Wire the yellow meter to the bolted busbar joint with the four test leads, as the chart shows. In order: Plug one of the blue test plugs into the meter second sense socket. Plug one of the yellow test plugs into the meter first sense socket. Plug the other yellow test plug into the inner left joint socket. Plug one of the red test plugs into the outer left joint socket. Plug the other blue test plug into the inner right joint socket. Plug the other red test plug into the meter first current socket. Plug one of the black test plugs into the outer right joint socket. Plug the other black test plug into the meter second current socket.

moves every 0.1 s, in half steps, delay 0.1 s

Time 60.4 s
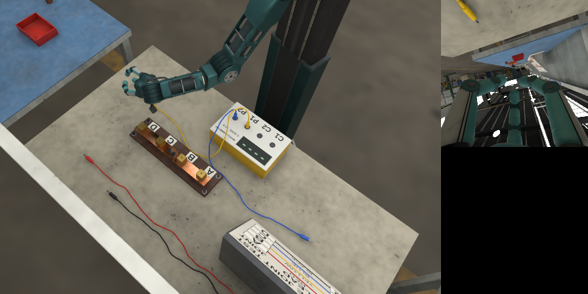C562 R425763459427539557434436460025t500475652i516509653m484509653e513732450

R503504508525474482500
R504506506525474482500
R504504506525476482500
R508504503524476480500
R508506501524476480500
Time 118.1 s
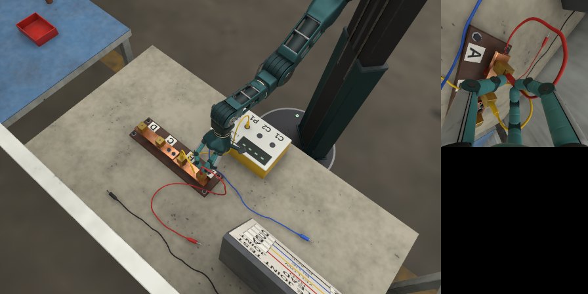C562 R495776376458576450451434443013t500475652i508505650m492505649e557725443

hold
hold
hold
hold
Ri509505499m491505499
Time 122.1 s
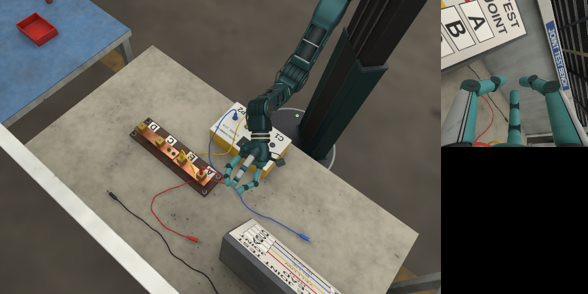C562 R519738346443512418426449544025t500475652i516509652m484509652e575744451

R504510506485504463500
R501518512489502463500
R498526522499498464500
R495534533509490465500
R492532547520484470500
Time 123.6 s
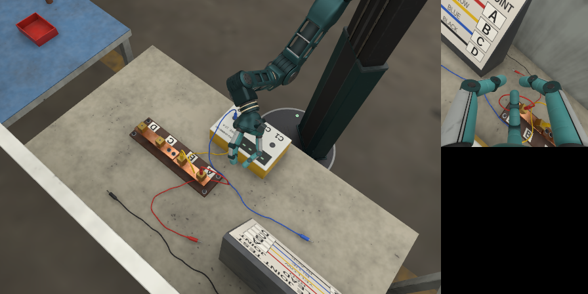C562 R522745368471551419407504536025t500475652i516509652m484509652e568746460

hold
B503500506
B509500517
B516500532
R498502496 B522501544
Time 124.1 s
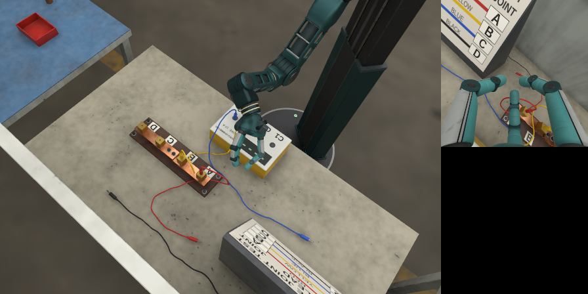C562 R526745363474550418405503532025t500475652i516509652m484509652e566746457

B528501555
R500502496 B533502563
B536502571
B539503577
R502500500 B541503579
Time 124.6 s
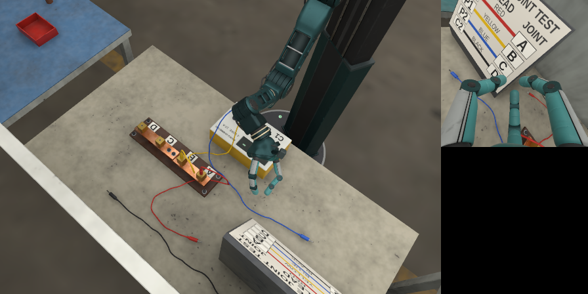C562 R543745339494550414400504509025t500475652i516509652m484509652e561746440

B541503580
B540503578
B538503575
B536503569
B532502561
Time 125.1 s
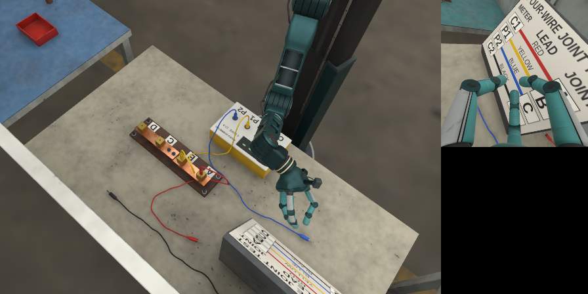C562 R570745316518550416402504481025t500475652i516509652m484509652e559746419

R500500500 B527502550
B521501540
R500498502 B515501528
B508501515
R498496504
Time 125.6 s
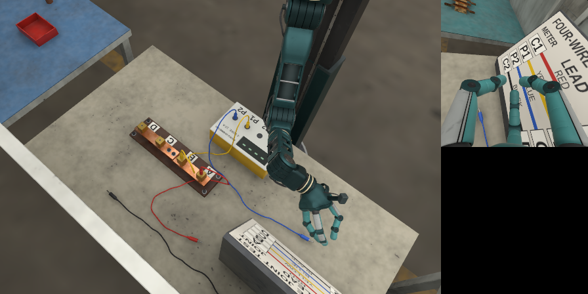C562 R584746308529551419405504469025t500475652i516509652m484509652e560746408

hold
R498498502
hold
hold
R498506502508502495500 B500500500
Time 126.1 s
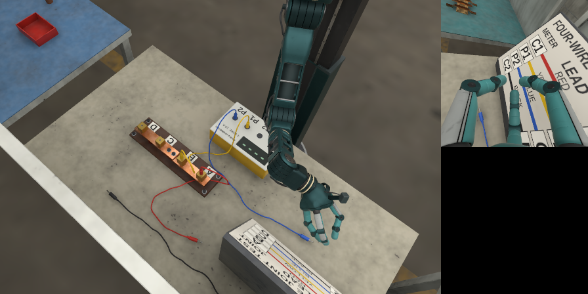C562 R584745308529550419405504469025t500475652i516509652m484509652e560746408

R503512510513504493500
R515524515521506490500
R529538516527506490500
R534548517531508489500
R532552519533510487500
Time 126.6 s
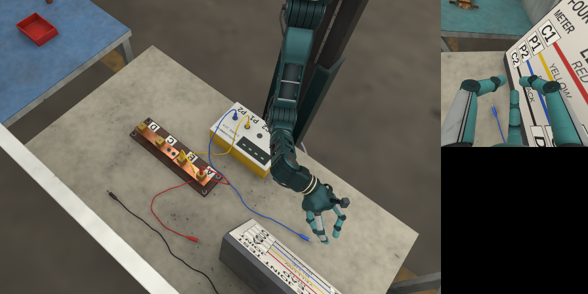C562 R588753312529563428405517476025t500475652i516509652m484509652e562746409

R522554520535510487500
R512554521535510485500
R502554522533510483500
R494554523531512483500
R486552523531512481500
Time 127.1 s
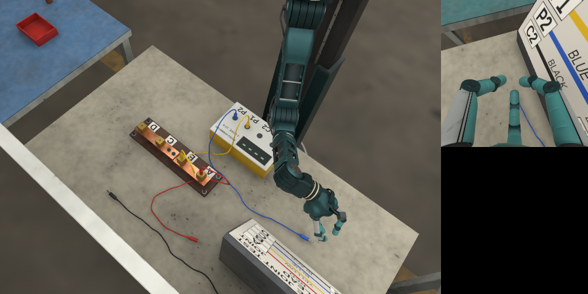C562 R591768318533578447406535493025t500475652i516509652m484509652e563747410

R482550524528514480500
R474546522526514478500
R470544521526514478500
R466542521526516476500
R464540521524516476500
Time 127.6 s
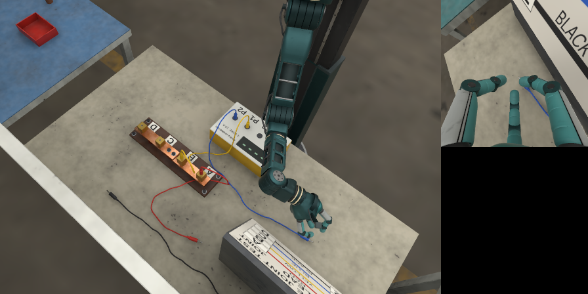C562 R585780324543582462416552515025t500475652i516509652m484509652e559749413

R461538519520516476500
R463536515516516477500
R467534513514516479500
R471530508510514481500
R480530504507510487500
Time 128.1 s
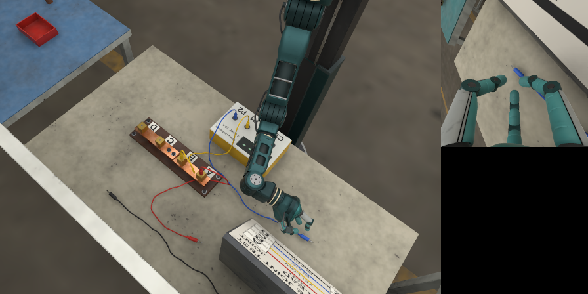C562 R576789328555577467431564534025t500475652i516509652m484509652e553749415

R490528499505506492500
R498518498504504496500
hold
hold
hold
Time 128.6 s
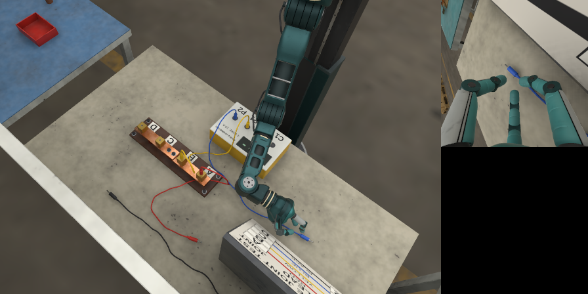C562 R575793328557575467435566538025t500475652i516509652m484509652e553749415

R512512495
R523526488498500500500
R531530483
R529528484
R521526488
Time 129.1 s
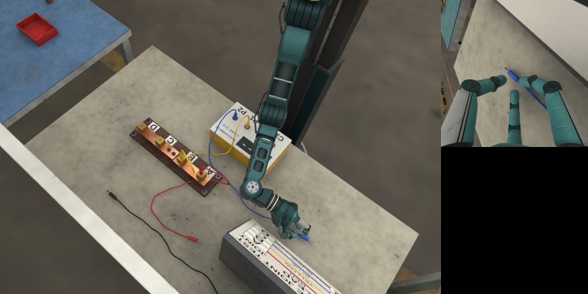C562 R580798325557575467435566538025t500475652i516509652m484509652e554747411

R510524495
R502518498
R500514498
hold
R500506500i500500501
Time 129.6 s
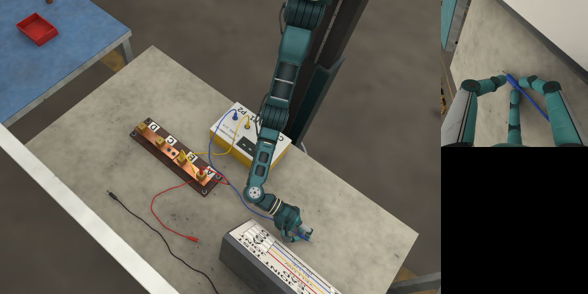C562 R582802324557575466435566537023t500475652i515509651m485508652e554745408

Ri500500502m498501502
Ri501500503m497502503
Ri491495500m508495500
Ri482490489m518490489
hold
Ri489495491m512495491
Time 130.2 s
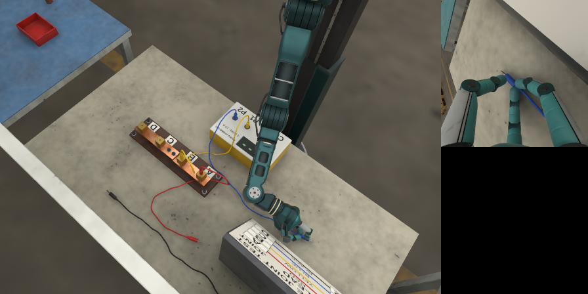C562 R582803324557575467435566538014t500475652i508505651m491505650e554745409

Ri490495493m510495493
Ri490495494m510495494
Ri489495494m510495494
hold
hold
